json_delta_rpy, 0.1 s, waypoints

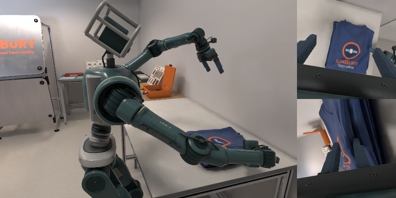R 626 -181 79, 21 89 -40, -10 -39 -92, 26. L 575 44 440, 53 -2 -85, 7 -100 6, 110. Base. Camera 30 -895 581, 18 94 -28, 98 -19 -1

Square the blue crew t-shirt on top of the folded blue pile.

{"right": {"position": {"x": 0.6, "y": 2.8, "z": 6.6}, "rotation": {"roll": -0.6, "pitch": 0.0, "yaw": 0.0}, "grip": 0.32}, "left": {"position": {"x": 0.0, "y": 0.0, "z": -0.7}}, "base": {"forward": -0.1, "left": -0.6, "turn_left": 0.0}}
